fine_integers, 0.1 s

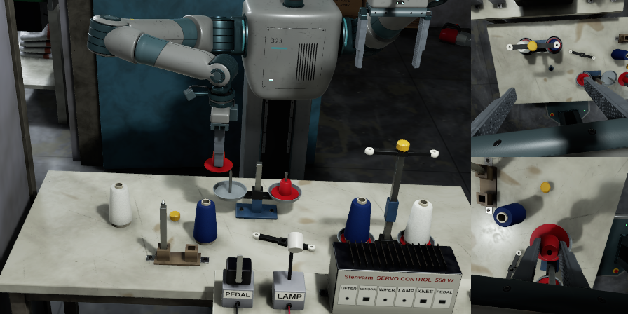R 509 -258 192, 1 0 -100, -99 10 -1, 34. L 657 122 538, 0 0 -100, 0 -100 0, 128. Base. Camera 2170 -398 1169, -86 10 -50, 9 100 4
50898,-25793,19189,-21024,23322,-128,3364,65706,12224,53784,-31392,-2,40,12800,0,0,0

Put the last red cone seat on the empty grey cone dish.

49190,-22174,18686,-21025,23312,4,2859,65713,12234,53782,-31398,-1,31,12800,-1,-2,1
